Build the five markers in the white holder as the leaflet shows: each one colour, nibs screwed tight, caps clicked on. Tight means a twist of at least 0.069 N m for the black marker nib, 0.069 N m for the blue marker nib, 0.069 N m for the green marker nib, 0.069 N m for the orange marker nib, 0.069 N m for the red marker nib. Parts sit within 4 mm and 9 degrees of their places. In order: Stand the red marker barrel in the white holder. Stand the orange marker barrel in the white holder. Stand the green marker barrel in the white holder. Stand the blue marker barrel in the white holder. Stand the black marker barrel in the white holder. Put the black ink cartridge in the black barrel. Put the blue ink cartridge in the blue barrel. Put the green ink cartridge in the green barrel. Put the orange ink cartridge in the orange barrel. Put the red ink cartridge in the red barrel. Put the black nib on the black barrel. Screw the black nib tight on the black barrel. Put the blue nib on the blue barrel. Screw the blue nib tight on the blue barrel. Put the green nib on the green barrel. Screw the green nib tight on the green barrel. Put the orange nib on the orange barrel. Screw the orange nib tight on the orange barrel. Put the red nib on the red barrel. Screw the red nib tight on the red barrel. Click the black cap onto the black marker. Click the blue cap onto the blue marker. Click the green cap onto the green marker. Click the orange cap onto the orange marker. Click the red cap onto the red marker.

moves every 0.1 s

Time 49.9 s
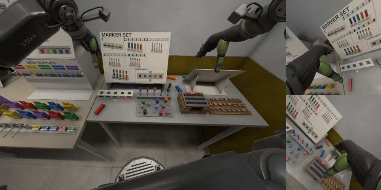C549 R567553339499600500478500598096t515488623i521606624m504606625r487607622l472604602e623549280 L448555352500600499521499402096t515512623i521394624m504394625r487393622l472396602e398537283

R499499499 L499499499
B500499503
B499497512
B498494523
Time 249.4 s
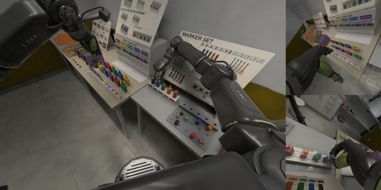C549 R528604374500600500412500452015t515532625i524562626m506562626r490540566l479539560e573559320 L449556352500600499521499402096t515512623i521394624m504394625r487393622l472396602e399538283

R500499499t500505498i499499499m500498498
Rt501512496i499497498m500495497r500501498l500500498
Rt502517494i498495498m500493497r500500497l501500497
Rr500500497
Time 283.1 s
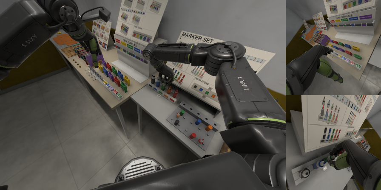C549 R536605366500600500599500489017t515530624i524561626m505562626r490542556l478541551e567540321 L449556352500600499521499402096t515512623i521394624m504394625r487393622l472396602e399538282

R501498498500461500500t500494500i500507500m500507500r500499504l500500503
R500499499500450500500t500497500m501504500l500499503e530489490
R500499499500446500500i500501500r500499507l501498505
R501499498500447500500l500499503
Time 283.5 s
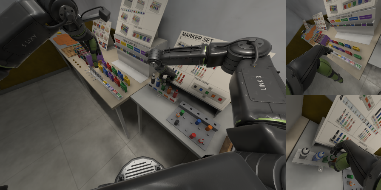C549 R536605366500600499583500555028t515525624i524568625m506568625r490541561l478540555e580536317 L449555352500600499521499402096t515512623i521394624m504394625r487393622l472396602e399538283

R501499498500446500500l500500503e542497480
R500499499500446501500r500500502l500500502
R500499499500447501500r500500502
R500499499500448501500l501499502e537507475
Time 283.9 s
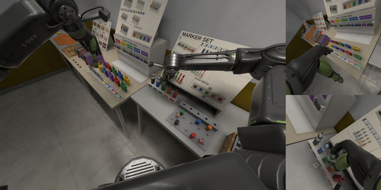C549 R536605366500600499516501599028t515525624i524568625m506568625r490540565l478540558e599537307 L449555352500600499521499402096t515512623i521394624m504394625r487393622l472396602e399538283

R500499499500453501500
R500498499500458501500
R500499499500462501500
R500498500500464501500
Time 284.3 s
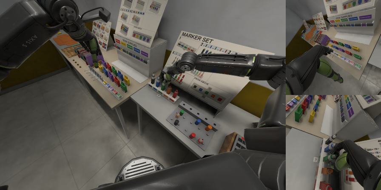C549 R536605365501600499451501587028t515525624i524568625m506568625r490540566l479539559e608540300 L448556352500600499521499402096t515512623i521394624m504394625r487393622l472396602e399538283

R500498501500466500500
R500499501500466500500
R500499500500464501500e496520507
R500498499501463501500e492527511
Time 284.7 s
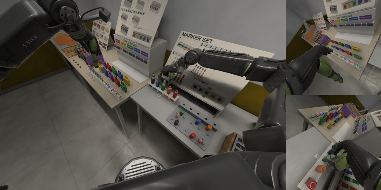C549 R536605366500600500414500551028t515525624i524568625m506568625r490540566l479539559e608546301 L449556352500600499521499402096t515512623i521394624m504394625r487393622l472396602e399538283

R499499498500459500500e485527516
R498500498500452499500
R498499499500447500500
R499499499500445500500
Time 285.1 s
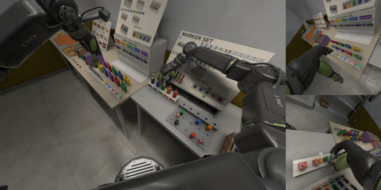C549 R536605366500600500401500483028t515525624i524568625m506568625r490540566l479539559e597554310 L448555352500600499521499402096t515512623i521394624m504394625r487393622l472396602e399538283

R499499499500451499500t500505500i500496500m500495500
R499498499500461499500
R500498498500475499500t500505500i500496500m500495500
R500498498500489499500t500504500i500496500m500494500e484495507
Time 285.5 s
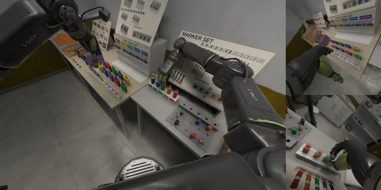C549 R536605366499600500427499431019t515530624i524564625m506563625r490540566l479539559e581555318 L449555352500600499521499402096t515512623i521394624m504394625r487393622l472396602e399538282

Rt500504500i500496500m500495500
R501498499501500499500t500499500i500496500m500499499
Ri500495500m500500499
R500499499t501507498i499498499m500496498
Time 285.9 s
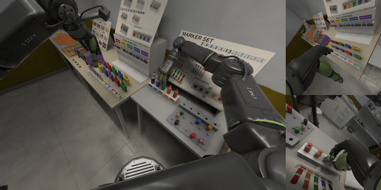C549 R536604366500600500429500430017t515529625i524560626m506561625r490540566l479539559e580553318 L449555352500600499521499402096t515512623i521394624m504394625r487393622l472396602e399538283

Rt502515496i499497499m500493498r500500497l500501498
Rt501512497i499499499m500495499l501500497
Rt501512497i499496499m499494498l501500497
R499499499500502500500t501515495i498493497m499491496r500500497l501500498
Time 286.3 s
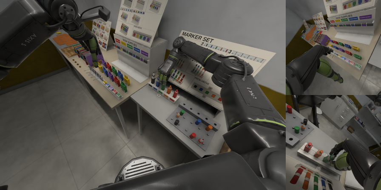C549 R536604366500600500429500430014t515532624i524561625m507561626r491540563l479539557e580553318 L449555352500600499521499402096t515512623i521394624m504394625r487393622l472396602e399538283

R500499499500509500500t502518494i498491497m499489495l500500498
R500499498500516500500t502519494r499500497l500500498
R500499498500524500500r499500497l500500498
R501499498500532500500l500501498
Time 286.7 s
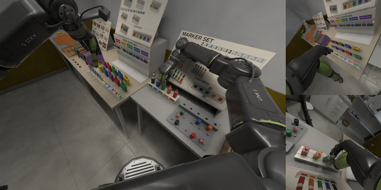C549 R536604366500600500414500448013t515533624i523560625m506560625r490540560l479539554e587554315 L449555352500600499521499402096t515512623i521394624m504394625r487393622l472396602e399538283

R501499498501539500500t502521493i499491497m500488495r500501497l500501498e536498481
R500499498501544500500t502523491i498489496m500487494l500501498
R500499498500545500500t502526489i498488495m499485493
R500499498500544501500t502526490r500501499l500501499
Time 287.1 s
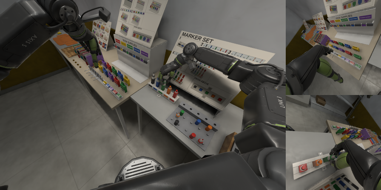C549 R536605366501600500400501500012t515533624i524560625m507560626r490541557l478540552e603553306 L449556352500600499521499402096t515512623i521394624m504394625r487393622l472396602e399538283

R500499499501542501500t503525490e521490482 Le501501501
R500499499501539500500i498489496r500501499l500501499
R499499498500538500500
R499499498500537500500
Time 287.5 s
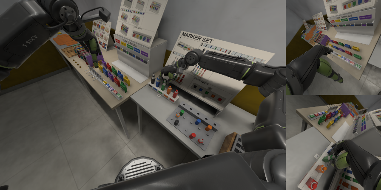C549 R536605366500600500419500559011t514533624i524559625m505560625r490542557l478542551e610549299 L448556352500600499521499402096t515512623i521394624m504394625r487393622l472396602e399538283

R499499498500537500500r500501499
R499499499500539500500e493502507
R499499499500542500500
R499499499500544500500
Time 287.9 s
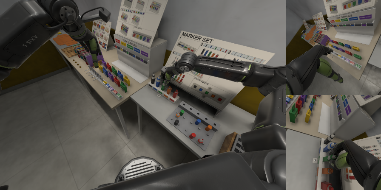C549 R536605366500600499472500596011t515533624i524559625m505560625r490543556l478542551e608549301 L448556352500600499521499402096t515512623i521394624m504394625r487393622l472396602e399538283

R499499499500540500500
R499499499500530499500
R499499499500522499500
R499499499500520500500t501519493i498492497m501488494e483496512
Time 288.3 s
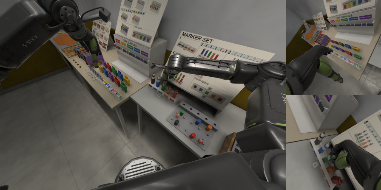C549 R536605366500600500520500598011t515534624i524559625m505560625r490543556l478542550e601549307 L449556352500600499521499402096t515512623i521394624m504394625r487393622l472396602e399538283

R499499499500519500500t501517495i498493498m501489495
R499498499500518499500
R499499499499518499500t502518494
R500499499500518500500e485496509
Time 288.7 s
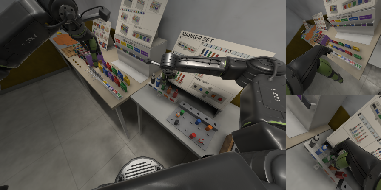C549 R536604366500600499547501588012t513532624i524559625m507560625r490543556l478542550e594548312 L449555352500600499521499402096t515512623i521394624m504394625r487393622l472396602e399538283

R500499499500518500500
R500499499500518500500
R500499498500519500500t505521493i498492497m499487494
R500499498500519500500t506523491i498491497m499485493
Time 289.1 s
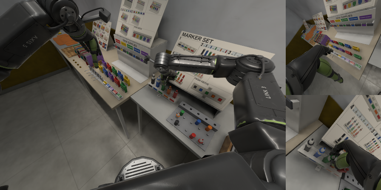C549 R536605366499600500567501574012t512533624i524559625m507560626r490543556l478542550e588548315 L449556352500600499521499402096t515512623i521394624m504394625r487393622l472396602e399538283

R500499499500516499500t507526490i498490496m498484492
R500499499500511499500e488498505
R500499499500508500500
R500498498500507500500t508525490
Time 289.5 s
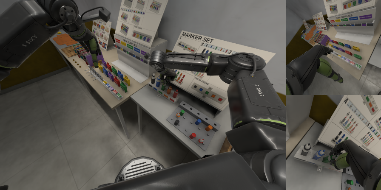C549 R536605366500600500582500557011t511533624i524558625m505560625r490543556l478542550e584547317 L449555352500600499521499402096t515512623i521394624m504394625r487393622l472396602e399538283

R500498498500506500500e494495502
R500498499500506500500
R500498499500506500500e493493502
R500498499500506500500t509524490i497489496
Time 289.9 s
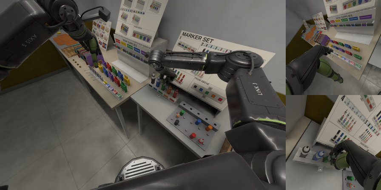C549 R536605366500600500587500550010t511534624i524559625m504560625r490543556l478542550e581545318 L449555352500600499521499402096t515512623i521394624m504394625r487393622l472396602e399538283

R500498499500507500500e493495502
R500498499500507500500e492493502
R500498499500506500500
R500499499500500500500
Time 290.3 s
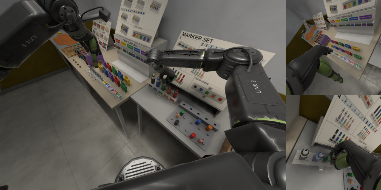C549 R536605366500600500591500541011t512534624i524559625m504560625r490543556l478542550e578543318 L449555352500600499521499402096t515512623i521394624m504394625r487393622l472396602e399538283

Rt510524491m501484492
hold
hold
hold
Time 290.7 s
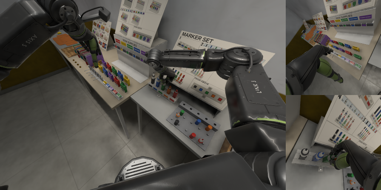C549 R536605366500600500590500543011t513533624i524559625m506559625r490543556l478542550e579543318 L449555352500600499521499402096t515512623i521394624m504394625r487393622l472396602e399538283

R500499499500504500500
R500499499500507500500e493498502
R499499499500507500500
R499499499500505500500e494495501
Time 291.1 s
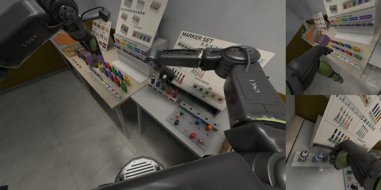C549 R536605366501600500593500537011t513533624i524559625m507560625r490543556l478542550e577542319 L449555352500600499521499402096t515512623i521394624m504394625r487393622l472396602e399538283

Rt510526490
hold
hold
Rt505513496i498494498m499492496
Rt499500500i500499500m500499500e498496500
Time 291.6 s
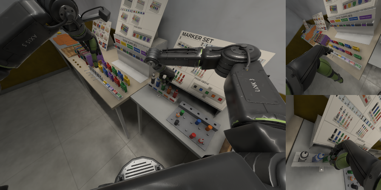C549 R536605366500600499594500535012t512533624i524559625m506560625r490543556l478542550e576541319 L449555352500600499521499402096t515512623i521394624m504394625r487393622l472396602e399538283

Rt500498500i500502500m500502500
Rt501496500i500504500m500504500
Rt502493500i500509500m500509500r500499502l500499501
Rt503493500i500510500m500509500r500498506l501498505
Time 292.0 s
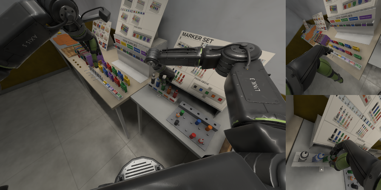C549 R536605366500600499594500535025t513527624i524566625m507567625r490542557l478541551e576540319 L449556352500600499521499402096t515512623i521394624m504394625r487393622l472396602e399538283

Rt502496500i499506500m500505500r500499505l500499504
Ri499501500m500501500r500499503l501498504
R500491499t501501500m500499500r500500502l500499504e499493499
R500478499l501499504e501487497
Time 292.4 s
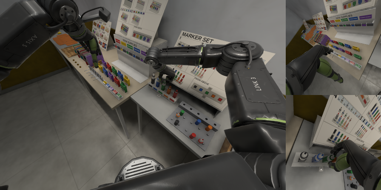C549 R536603366500600499594500535030t515524624i523569625m507569625r490541562l478539557e576539319 L449556352500600499521499402096t515512623i521394624m504394625r487393622l472396602e399538283

R502475494501493500500r500500502e509489495
R505484484500481500500r500500502e524493490
R507493478500471500500r500500502l500500501e534495485
R508499476500467501500r500500502e537498482
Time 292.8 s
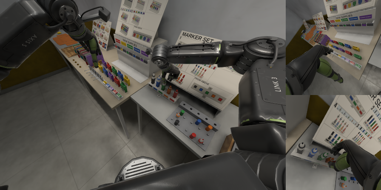C549 R538597359500600500578500563029t515525624i523569625m507569625r490541564l479539559e585535314 L449555352500600499521499402096t515512623i521394624m504394625r487393622l472396602e399538283

R508503476499467500500e538502480
R507504476500467500500r500500502e537505478
R507506476500467500500e537508475
R507505476500467500500e538509471
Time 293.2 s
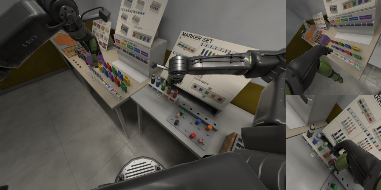C549 R541599349500600500537500593029t515525624i523569625m507569625r490541566l479539559e602537304 L449556352500600499521499402096t515512623i521394624m504394625r487393622l472396602e399538283

R507505476499467501500e536513468
R507505476499467501500e534513465
R507506476500467500500
R506506476500467500500
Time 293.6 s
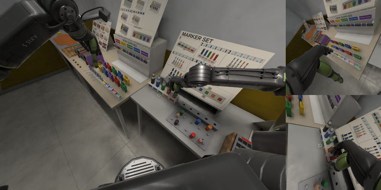C549 R544602339500600499486501599029t515525624i523569625m507569625r490541566l479539559e618542289 L448555352500600499521499402096t515512623i521394624m504394625r487393622l472396602e399538283

R507506476500467500500
R507506476500467500500
R506507476500467500500
R506507476500466501500
